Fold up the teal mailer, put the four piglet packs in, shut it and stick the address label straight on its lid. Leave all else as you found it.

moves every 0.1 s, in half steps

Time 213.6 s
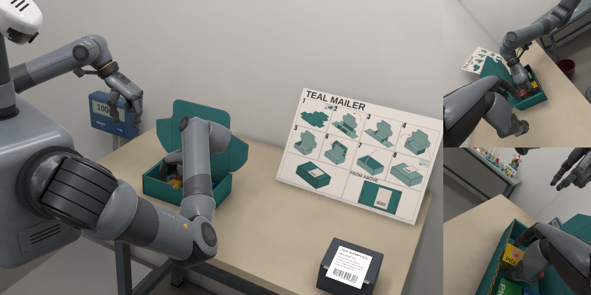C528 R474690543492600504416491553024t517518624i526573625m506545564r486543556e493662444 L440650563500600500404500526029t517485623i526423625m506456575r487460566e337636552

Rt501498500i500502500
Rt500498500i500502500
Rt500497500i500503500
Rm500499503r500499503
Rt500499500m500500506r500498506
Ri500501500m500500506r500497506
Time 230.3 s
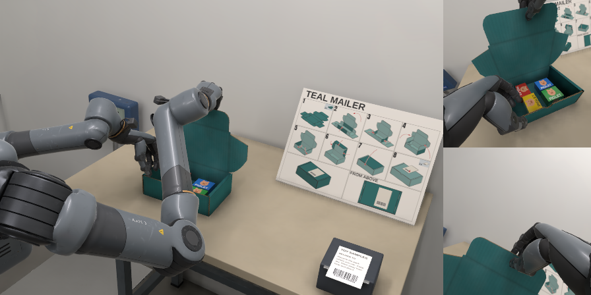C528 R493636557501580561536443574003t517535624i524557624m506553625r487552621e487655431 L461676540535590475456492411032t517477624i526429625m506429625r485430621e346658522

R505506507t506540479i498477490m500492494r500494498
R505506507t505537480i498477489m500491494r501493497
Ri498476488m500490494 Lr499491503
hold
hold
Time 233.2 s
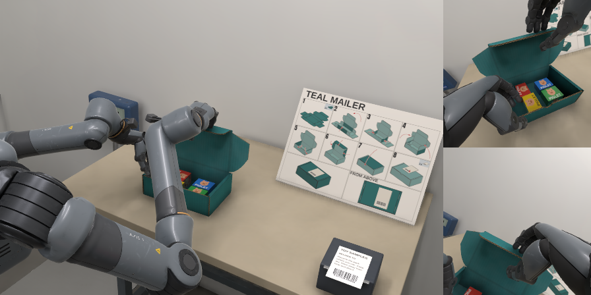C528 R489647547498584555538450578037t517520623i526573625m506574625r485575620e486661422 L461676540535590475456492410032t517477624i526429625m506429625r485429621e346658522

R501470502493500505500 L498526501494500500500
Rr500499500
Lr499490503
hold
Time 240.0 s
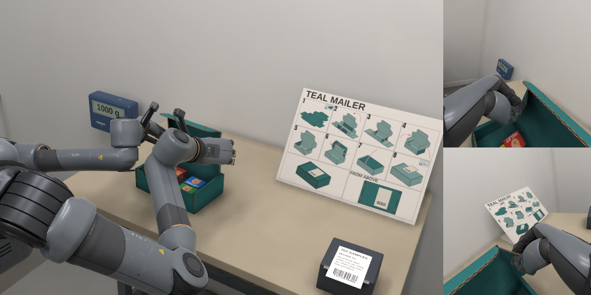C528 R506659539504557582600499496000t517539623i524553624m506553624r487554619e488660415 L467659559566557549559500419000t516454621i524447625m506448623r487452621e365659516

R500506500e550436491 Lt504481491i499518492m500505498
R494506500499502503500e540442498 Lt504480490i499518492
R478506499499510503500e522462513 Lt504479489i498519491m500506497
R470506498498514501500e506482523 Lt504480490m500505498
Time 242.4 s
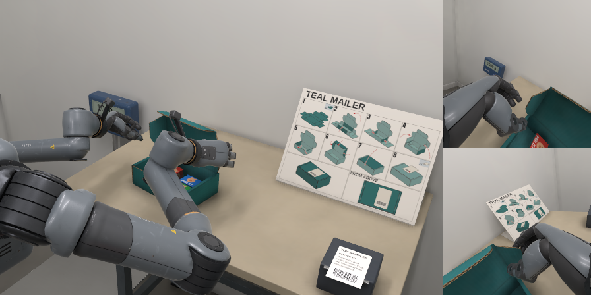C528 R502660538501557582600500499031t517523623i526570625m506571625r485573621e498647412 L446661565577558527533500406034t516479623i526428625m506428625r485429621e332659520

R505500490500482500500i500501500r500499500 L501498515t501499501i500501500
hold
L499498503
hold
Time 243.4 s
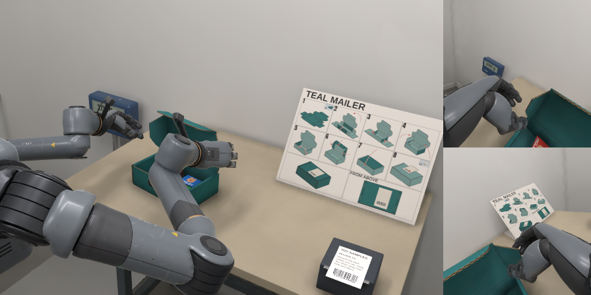C528 R503660536494557582600500507032t517522623i526571625m506571625r485572621e499645407 L446660567578558526532500405033t517478624i526429625m506428625r485428621e331659520

hold
hold
R502498499 L522496513
R502496499500504500500 L544492529
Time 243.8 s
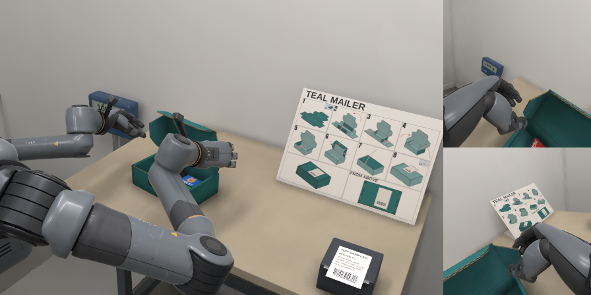C528 R503660536494557582600500507032t517522623i526571625m506571625r485572621e499645407 L448660568578557526532500405033t517478624i526429625m506428625r485428621e333659520

R504496501500506500500 L553490534e553486517
R503498501500506500500t500503500i500496500m500497500r500497500 L549492531t500496500i500504500m500503500r500503500e548484517
R500498500t500505500i499494500m500494500r500495500 L528494520t500494500i499506500m500505500r500505500
Ri499494500r500495500 Lt500494500i499506500m500505500r500505500
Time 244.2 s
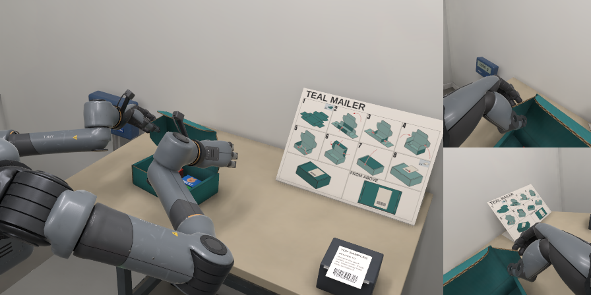C528 R503659536498557582600500503025t517526623i525566625m506567625r486568621e499646409 L458658574578558526532500405024t517474624i525434625m506432625r486432621e343656523

Rt500504500i499494500m500494500r500495500 Lt500495500i499506500m500505500r500505500
Rt500504500i499494500m500494500r500495500 L497500499500498500500t500495500i499506500m500505500r500505500
Ri499494499m500494499r500495500 Lt500495500i499506500m500505500r500505500
R502500499t500504500i499493499r500495500 Lt500495500i499506500m500505500r500505500
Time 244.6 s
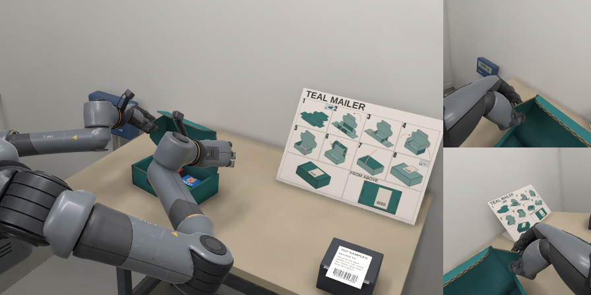C528 R503659536498557582600500503014t517530624i525559625m506560625r486562621e499646409 L458658574577558527533500405012t517468624i525441625m506438625r486438621e343656523

Rt500504500i499494500m500500499r500495500 Lt500495500i499507500m500505500r500505500
Rt500504500r500495500 Lt500494500i500502500m500506500r500505500
Rt500504500i500501500m500502500r500495500 L500500500500498500500t500494500i500500499m500506500r500505500
Rt500505500r500495500 L502500499t500494500m500506500r500506500
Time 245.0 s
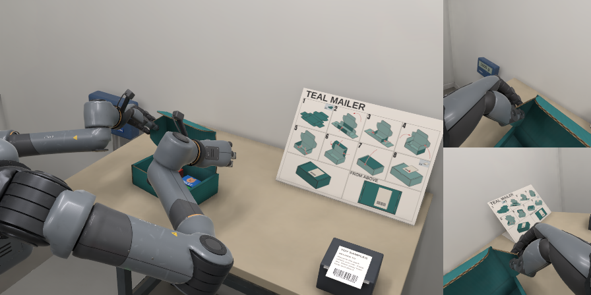C528 R503659536498557582600500503008t517535624i524556625m506561624r487556621e499646408 L457658574577558527533500406002t517462624i524443625m506445625r487444621e343656523

Rt500505500r500495500 Lt500495498i500506498m500501499r501507500
Rt500505500i500501500 Lt502484493i499513496m500504497
Rt500505500 Lt503474487i498518493m500507495
R498500501500502500500t500502499i500497499r500501500 Lt504470485i498519492m500508496r500506497
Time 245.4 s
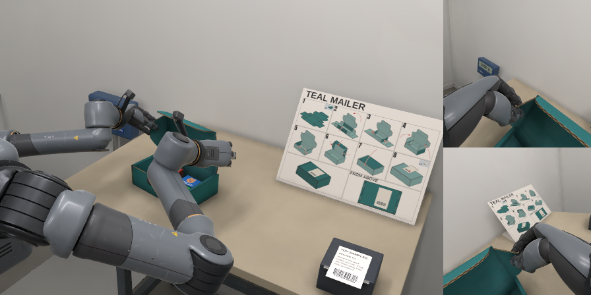C528 R503659536498557582600500503003t517540624i524558625m506562624r487552621e499646408 L458658574577558527533500406000t517460623i524446625m506446624r487448622e344656523

R488500502500510500500t501512495i499491497m500496499 L504500492500496500500
R478500504500518500500t503521490i499485495m500493498 L510498486499492498500
R472500506500522500500t504527487i499482493m500492497e485514541 L514498484499492498500m500506497
R471502508500522500500t504525487i498481491e484512544 L514500484500492500500r500504498
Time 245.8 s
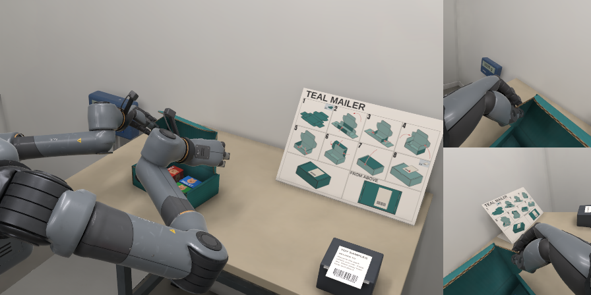C528 R500659536509557581599500489000t517544622i524558625m506559624r487552621e497648414 L459658572576557532539500408000t517460623i524445625m506447624r487450621e347657522

R470502511500516500500t503524488i498479491r500500501 L517500483500494500500
R469502513500512500500 L519500482500496500500
R470504517500508500500i498479491r500501500 L521502482500498500500
R470504517500506500500m500496498 L521502482500500500500
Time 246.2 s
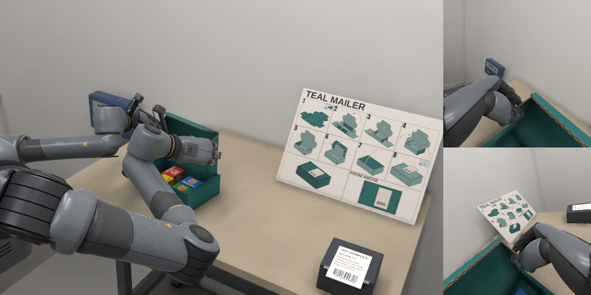C528 R496659538517557580598499479000t518543622i525560626m506557623r487552621e493651422 L461658571574557536544501410000t517460623i524443626m506446624r487451620e351658521

R477504513 L518502485
Lt503473486m500508496r500501500
hold
hold
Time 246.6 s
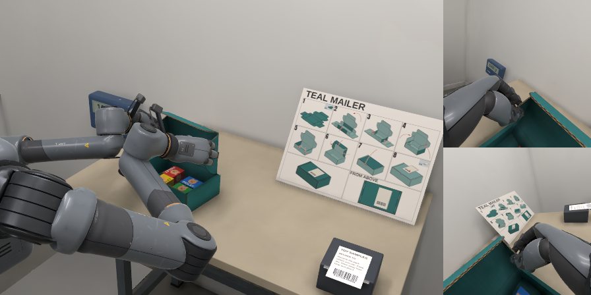C528 R494659538520557579597499476000t519543623i525561626m506557623r487553621e492651425 L461658570573557538546501411000t518459623i524443626m506445624r487451620e353658521

R488504509501488502500 L513502489497502499500
R488504509501482502500 L512502487497496499500
R488504507499480503500 L514502486499494498500
R488504507499480503500 L515502488499494498500
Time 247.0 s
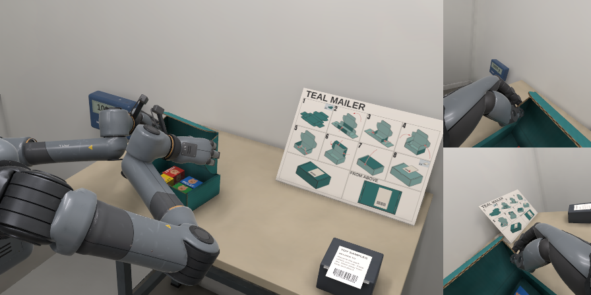C528 R495659538515557581598499482000t519543623i525562626m506557623r487553621e493651422 L462658570570557543552501414000t518459623i524442626m506445624r487451620e355658520

R486504509499480503500t500524488m500497499 L513502489498494501500
R486504509499480503500 L510502488498494501500
L511502490
Lt502474487i498523490r500502499
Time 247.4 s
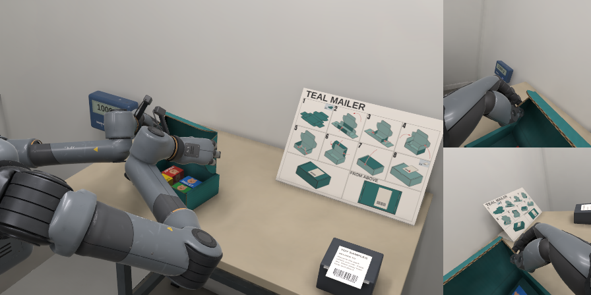C528 R495659538510557581599499488000t519543623i525562626m506558623r487553621e495650419 L462658569567557548557501418000t518459623i524442626m506445624r487451621e359659519

hold
hold
R479512501504490499500e503500490 L505510483509506490500e481506500
R474520492509490495500 L497518474519506482500
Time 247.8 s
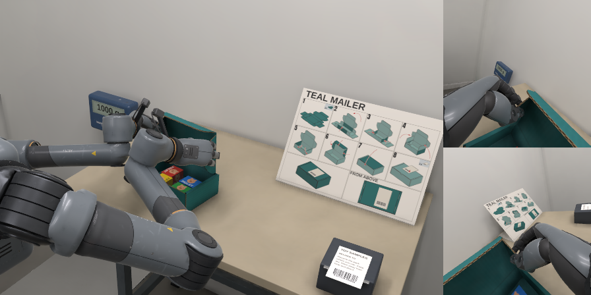C528 R494660537511555583599498489000t519543623i525562626m506558623r487553621e495650418 L461659568569552551558503419000t518459623i524442626m506445624r487451620e358659519

R471526489508490493500t499524488i498476490 L494522470524506479500
R470528494508492493500e489526481 L496522472524508479500e467532478
R473528497509492495500t503526486i498477491m500495497e482530481 L499524475519508482500e474536469
R474530499507490495500e482528481 L500522477514508486500e481536466
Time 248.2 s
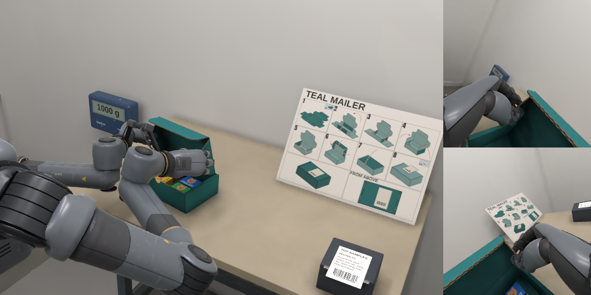C528 R491663534514548586599493488001t518543623i525562626m506558623r487553621e493655413 L458662565574534557558508419000t518459623i524442626m506445624r487452620e351665515

R477530500505490496500e483526483 L501522478511506490500e485528469
R478528499503492497500e486522486 L501520480510506492500e487522477
Re491514493 L507514485t501475488i498524489r500501500
R486514509 L509508490501508497500
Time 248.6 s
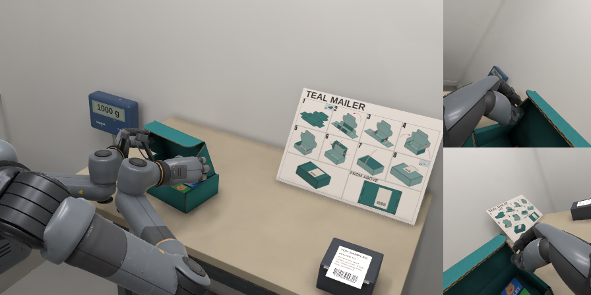C528 R489666532515544589599489488001t519544622i525563626m506558623r487553621e490660410 L456665562576525560559511420000t518459623i524442626m506445624r487452620e348670510

hold
hold
L512504493
R491512510t502522489i498476492m500496499 L512506493t500478490i498522490m500508496
R488516507t501519491i498478492m500497499 L509510490t500481492i498521492m500507497e498508490
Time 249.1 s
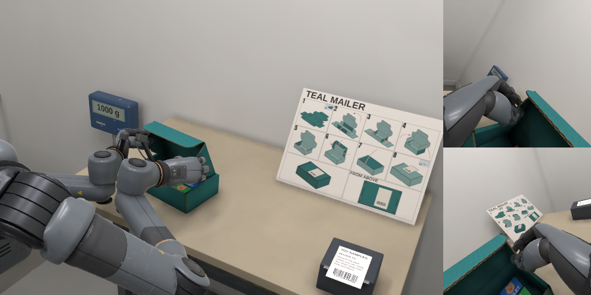C528 R488666532515544589599489488001t519544622i525564626m506558623r487553621e490660410 L456665562577525559559511420000t518459623i524442626m506445624r487452621e348670510

R487522505t501517492i498479493e488514491 L506514487499506503500t499483493i498519492m500506497r500500501e496514482
R488522502t501515493i498480493m500498499e484520491 L506516487496508506500t499485494i498518493e494514483
R490520502493494505500t501514494i498481494e487516492 L503514490491510510500t499487495m500505498r500501499e491510488
R494514502490498508500m500499500 L501510496484512514500i499518493m500504498r500500499
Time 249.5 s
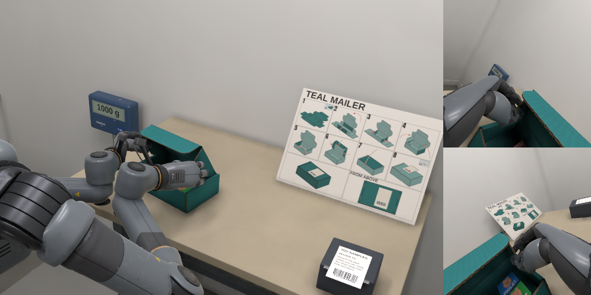C528 R487669531514545588599490489002t518543623i525564626m506557623r487553621e487664409 L455667561577529557557510418000t517460623i525441626m506445624r487452621e346673507

R498508501489500510500t501514495 L500506500479514518500t500487495
R499506498487500511500i498482494 L498504501476516521500i499517494m500503499r500501500
R501504496487502511500t502514495 L496504499476514521500r500501500
R501504496489502510500i499484495 L496502499478514521500
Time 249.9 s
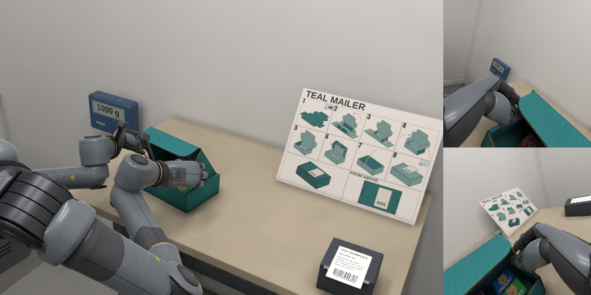C528 R488670529513553584599497487001t517542623i525562626m506557623r487553621e486664410 L453668561576547545549504413000t516461623i524442626m506446624r487453620e344672507

R501504496490502508500 L497502499480514520500t501487496
R499502498493500505500 L499502498
Rt503513494 Lt502486495m500502499
hold
hold
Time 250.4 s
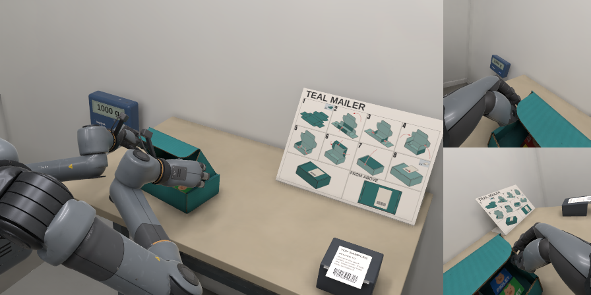C528 R488670528512557581599499485001t518542623i525561626m506558623r487553621e486664410 L452668561574556537544500410000t516461624i524443626m506446624r487453620e344671509

R499502504t501509497i499491497
R504502505499500503500t500502500i500498500m500499500
R506502504t500499500i500501500m500501500r500501500
R506504506500500500500t500499500i500502500m500502500r500502500
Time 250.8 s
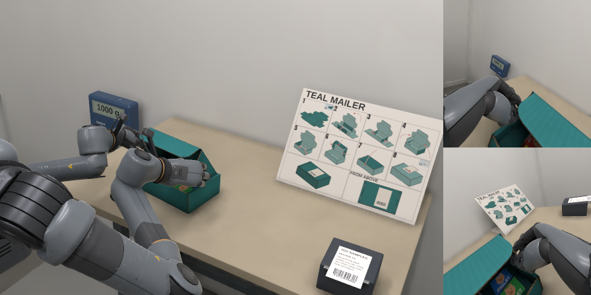C528 R489670529512557581599500485003t517541623i525563626m506557623r487553621e486664411 L452668561574556537544500410000t516461624i524443625m506446624r487453620e344671509

R508502505500502500500t500498500i500502500m500503500r500503500
R507504502t500501500i500499500m500501500r500501500
R501514485500496500500t500497500i500503499m500504500r500504500 Lt503486495
R497524463498488501500t500495500i500501499r500505500e511494449
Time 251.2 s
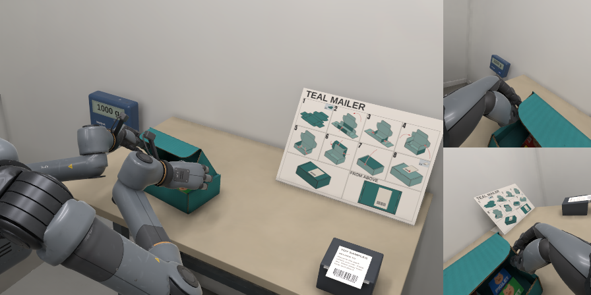C528 R490672527511557581599500486008t517539623i525565626m506561623r487557621e486664409 L453668561574556537544500410000t516462624i524444625m506446624r487453620e344671509

R503504448494480502500t500489500i501505499m500509501r499509500e526476431
R510474445488474502500t499484500i501508499m500513501r499510500
R516442445482470504500t499481500i501512499m500517501r499512500
R518422451477466506500t500481501i501515500m500518501r499515501
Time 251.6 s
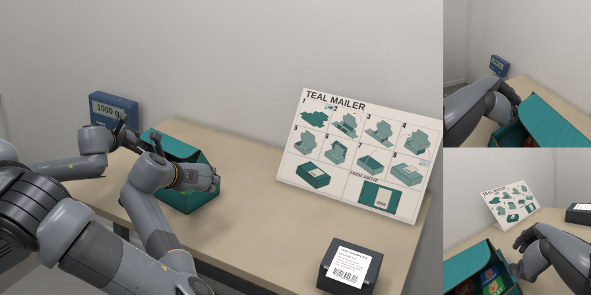C528 R492667516497564577600501503033t517524623i526573625m506575624r486567621e493656394 L453668561574556536544500410000t516461624i524444625m506446624r487453620e344671509

R515414465472460504500t500481500i502516500m500518500r498519501e549404459
R509418484467456503500t500483500i501514500m500515500r499516501 Le496494506
R497438520462454501500i501509500m500508500r499514499
R484458555459452498500m500502500r499508499
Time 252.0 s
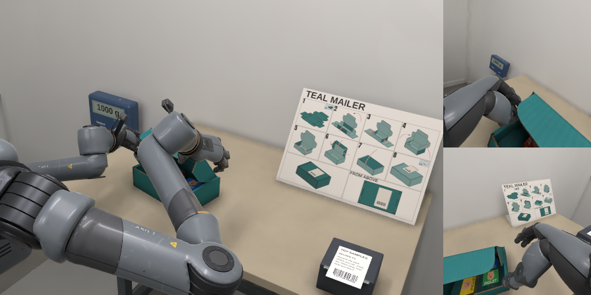C528 R492650514472582550592509538074t517502624i528591625m506594625r484590621e502637392 L453668560574556536544500410000t516461624i524445625m506446624r487453620e344670510

R477472576459452498500m500498500
R471480585461452497500
R467482586460450495500m500499500
R465484587460452495500 Lt504485495i499514494m500501500
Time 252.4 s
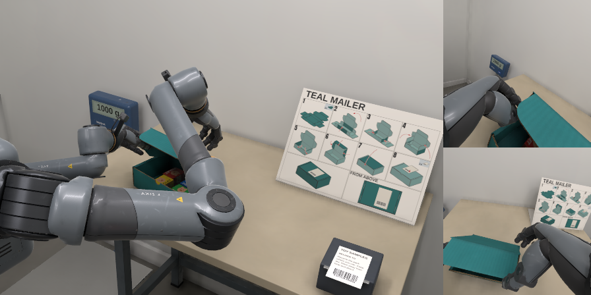C528 R485646531462592510573522565075t517501624i528592625m506592625r483592621e504628420 L453668560574557536544500410000t516462624i524445625m506446624r487453620e344670509

R465496579468460494500
R465512568477470495500
R471526551489486498500
R476534539497496499500
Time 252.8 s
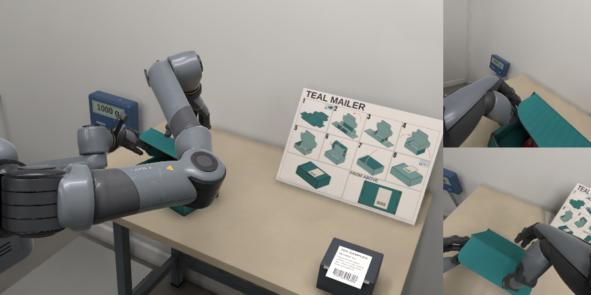C528 R477650543465593489560532573075t517501624i528592625m506592625r483592621e496622442 L453668561574557536544500410000t517462624i524446625m506447624r487453620e344670509

R479540531
R480538528
R487524517
hold
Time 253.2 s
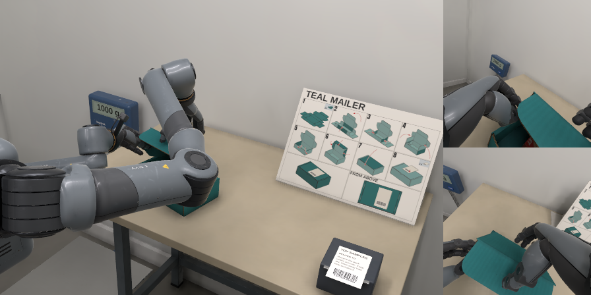C528 R473656548465593489560531574075t517501624i528592625m506592625r483592621e492625446 L453668561574557536544500410000t517462624i524446625m506447624r487453620e344670509

hold
hold
R495508493503502497500t500503500i500498500m500497500r500497500 L500506500499506503500t501489496i499510496
R491516486508502493500i500499500m500499500r500496500 L499506498498512501500t500496499i500503499m500500499
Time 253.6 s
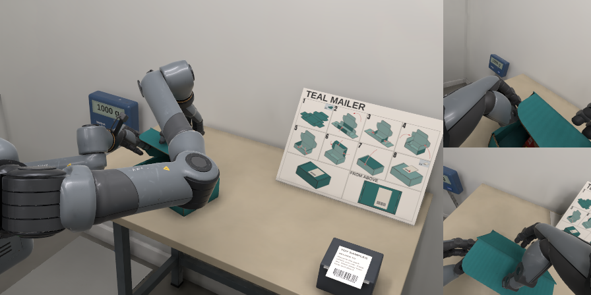C528 R473656548466593490561530573074t517501624i528592625m506592625r483592621e492625445 L453668561574557535542500409000t517462624i524446625m506447624r487453620e344670510

R489518481510502492500t500508501i500496501m500498500 L501508497500514500500t500501500i500499500m500499500r500499500
R489514481508502493500t500501500i500500499m500500499 L501508497500512500500t500501500i500499500m500498500r500498500
R494510489505502496500t500505500i500497500m500498500 L501506497500512500500t500502500i500499500r500497500
Rt500505500i500497500m500498500r500496500 L499508498500514500500t500499499i500501499m500499500r500499500
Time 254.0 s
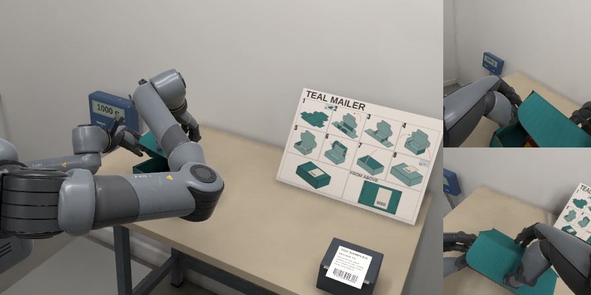C528 R471659544470595497563522574068t517506624i527589625m506590624r484588621e495629440 L453669560577557528534500406004t517464624i524442625m506445624r487451620e340670510

Rt500505500i500498500 L483518493500514500500t500502499i500499499m500497500r500497500
Rt500498500i500501500r500501500 L468526493499514503500t500508499i501492499m500491500r499492500
Ri500501500 L468530501499520504500t499512500i501489499m500490501r499487501
Rt500496500r500503500 L483524512498526507500t499507500i501493500r499490500e453476517
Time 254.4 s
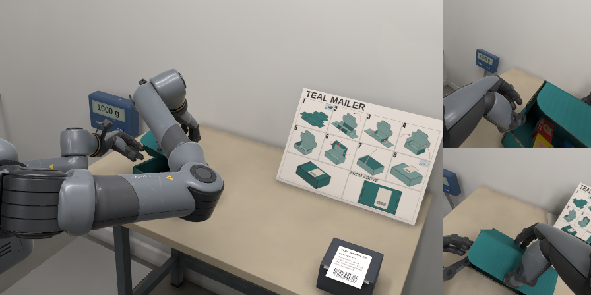C528 R471659544470595497564522574066t517506624i527588625m506589625r484588621e495629440 L448675559579559516519500402021t517473623i525434624m506436625r486441621e330669509

L501518525497530510500m500497500r499491501e469464532
L512512532499532509500t500499500e486460537
L511516526500522506500i500501500
Rt500502500i500499500m500499500r500495500 L507522514499512504500
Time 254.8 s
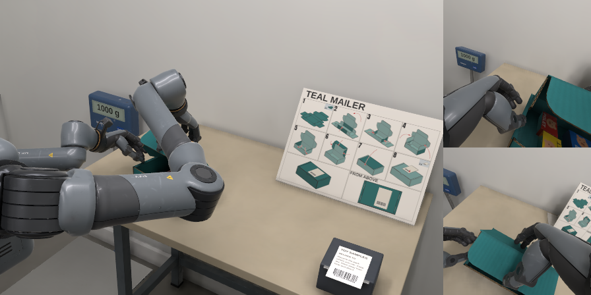C528 R471659545470595497563522574068t517504624i527588625m506589625r484589621e495629440 L449679564577564501501500400023t517473623i525434624m506434624r486434621e326663515

Rt500507500i500497500m500498500r501494500 L505526507r500499500
Rr500499500 L501530504
Rt500506500i500497500m500497500r500499500 L501530504t497499500
Rt500505500i500497500m500496500 Lt494499500
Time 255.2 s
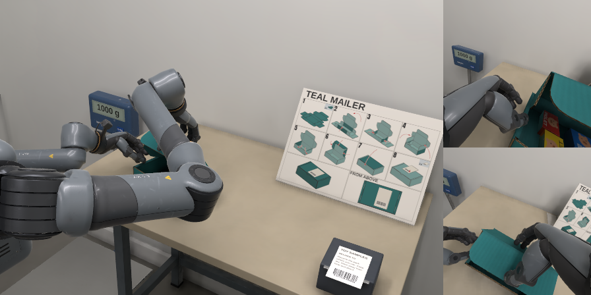C528 R471659544470595497563522574061t517509624i527585625m506588625r484587621e495629440 L449680564578563499499500400023t522473623i525434624m506434624r486434621e326663515

Rt500503500i500497500 Lt492499500
R503504503t500502500r500499500 L505524502t491499500
Rt500501500i500500499 Lt490499500
R503506501500500500500t500502500i500499500m500495500r500498500 Lt489499500
R503508501507502495500t500504500i500498500m500494499 Lt489499500
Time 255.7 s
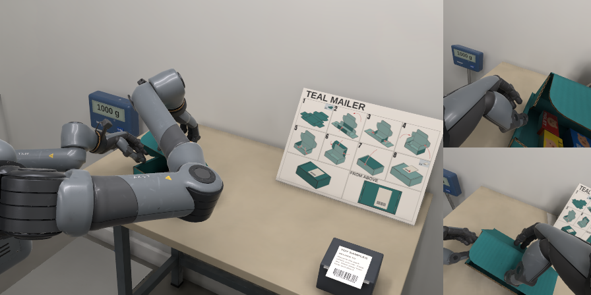C528 R471659544471596497563522574059t517510624i527583624m506588625r484587621e495629440 L450680564578563499499500400022t521473624i525434624m506434624r486434621e326663515

R503510501511502490500m500495500r500499500e509502484 Lt488499499
R504512499512502487500t500505500i500497500m500495500r500499500 Lt488499499
R504512501514502486500t500505500i500497500m500495500r500499500 Lt488499499
R503514503514502486500t500505500i500496500 L500528506t488500499
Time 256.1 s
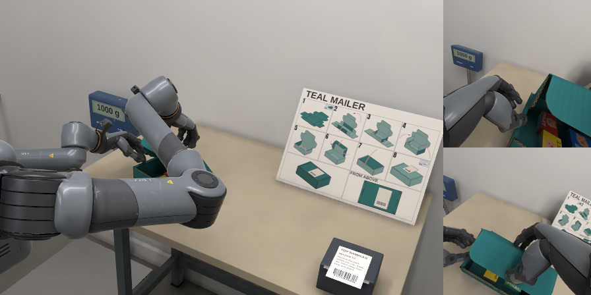C528 R471660544479598508566508575053t517513624i527581625m506584625r484586621e497630436 L450679564578562499498500400021t519472623i525434624m506434624r486434621e326663515

R505516502514502486500m500495500r500499500 Lt488500499
R505516502516500486500t499505500i500497500 Lt487500499
R505516502516500486500t499505499i500496499m500496499r500499500
R506516504515500484500t499505499
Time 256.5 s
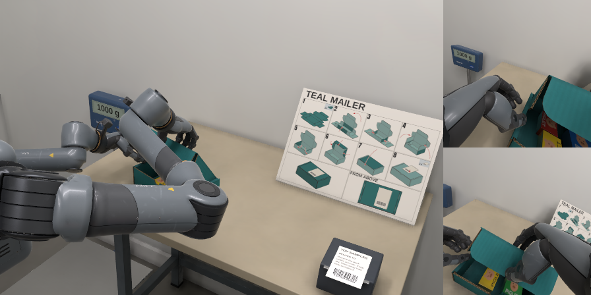C528 R471661544490597520566491574047t517516624i526578624m506580625r484585621e498633433 L450679564578562499499500400021t518472623i525434624m506434624r486434621e326663515

R506516506515500484500t499505499i500496500m500496500r500499500 Lt487501499
R506514506514500486500
R506514506514500486500t499504499i500497500m500497500r500499500 Lt487501499
R506514506512500487500t499505500i500497500 Lt486501499
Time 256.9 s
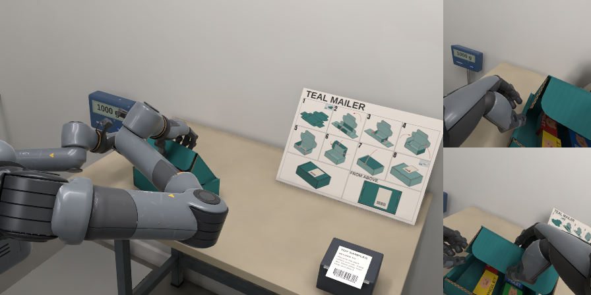C528 R472662544501595532564475572041t518519623i526575624m506577625r484584621e498637430 L450679564578562499499500400021t518472623i525434624m506434624r486434621e326663515

R506514506513500489500i500497500m500498500r500499500
R506514506513500489500t498504500i500497500m500498500e501508491
R506512506511500490500i500497500m500496500r500499500 Lt486502499
R507510508506500494500i500496500
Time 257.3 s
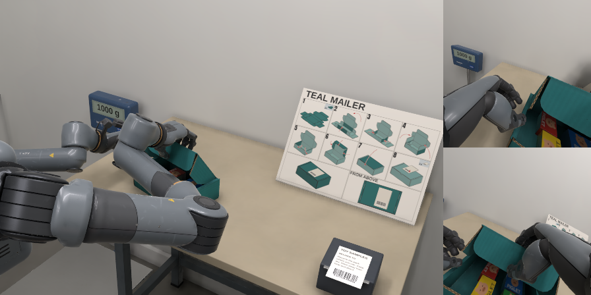C528 R472663545508591541562463569036t517522623i526573624m506575624r484583621e498638428 L450679564578562499499500400021t517471623i525434624m506434624r486434621e326663516

Rt499503500 L498526507
Rt499504500m500498500r500499500 L499506509500500506500
Ri500497500m500498500 L492484513500502506500t487503499
Rt499504499i500497499 L466478525501502504500e469470513
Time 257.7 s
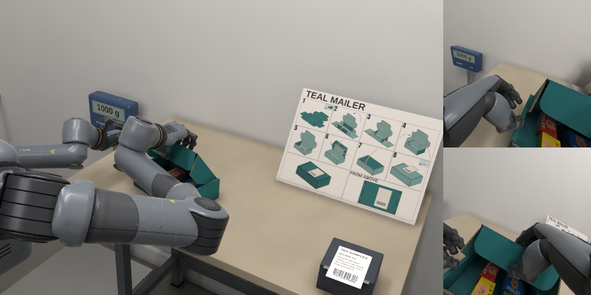C528 R473664545509590542562462569033t517523623i526571625m506573624r484582621e498639428 L450678564577563498498499400022t512473623i525434624m506434624r486434621e326661517

Rm500498499r500499500 L449478531t499501500e454468508
Rt499504499i500497499m500497499 L464486519t509499501e469480503
Rm500497500 Lt511499501
Rt500505500i500496500r500499500 Lt509498500
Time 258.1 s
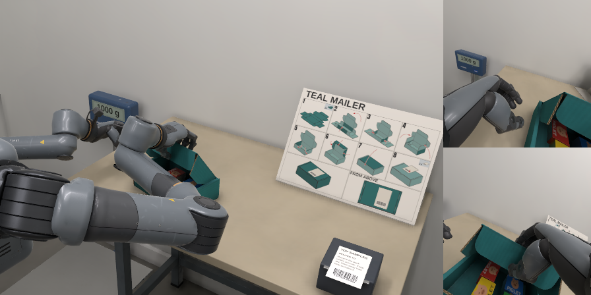C528 R473664546509590542562462569031t516524623i526571624m506572624r484581621e498639428 L442674569577564498498500400023t510474623i525434624m506434624r486434621e319657518

Rt500506499i500495499 Lt504499500
R502504499 L502500499
Rt500508499i500494499m500495499r500499500
R500512494506500494500t500509498i500493499r500498500 L493490509499512509500
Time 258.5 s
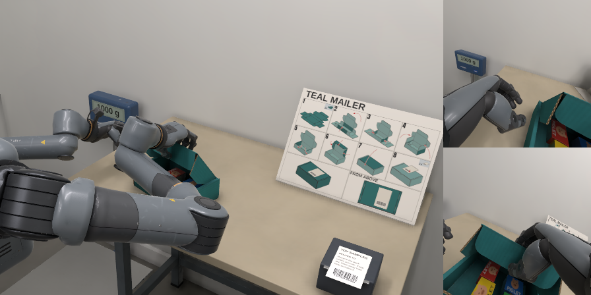C528 R473664546509590542562462569029t516525623i526570624m506571625r484581621e498639428 L443674569577564498498500400022t516473624i525434624m506434624r486434621e320657518

R493522488517500483500t501510498 L479472525499530522500
R488532483523500477500t501511498i500492499m500495499r500498500 L469456532500540530500
R483536483525500476500m500495499r500498500 L465452534499542532500
R486538486523500477500t500506499i500495499e490530484 L467452533497542533500
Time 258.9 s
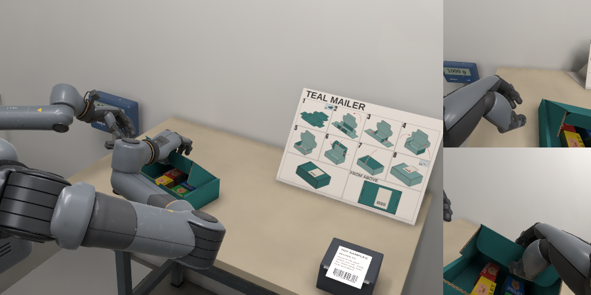C528 R471667544520582554556445562023t516529623i525568624m506569624r485579621e496645424 L438668574563576483476498403022t516473624i525434624m506434624r486434621e316636528

R489542487525500476500t500502499i500497499m500497499e490526489 L470452534497542533500
R491542488525500476500t500499500i500499500m500498500r500499500 L478464523498532524500
R492542490523500477500t500498500m500499500 L490484508500516511500
R494532494517498483500t500498500i501500500
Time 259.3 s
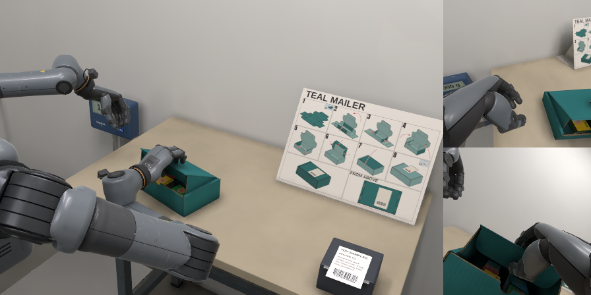C528 R469674541534565568544425549024t516527623i525568624m506568624r485577621e493651422 L431660579541586469453490412022t516473624i525434624m506434624r486434621e318624532

R497518497508498493500t500499500m500499500
Ri501500500m500499500
Rt500503500i500498500
R501502502500500500500t501507499i500496499m500498499r500499500
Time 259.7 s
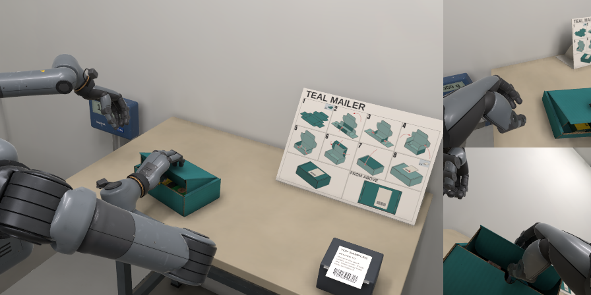C528 R469676541537559572540420545029t516524623i526569625m506570625r485577621e493652422 L431660579540586469453490412022t516473624i525434624m506434624r486434621e318624532

Rt501508499i500495499m500497499
R503502501499500503500t500505499i500497499m500498499
R503498501489502510500t500500499i500499500m500499500r500501500
R502496499479502518500t500498500i500501500m500501500
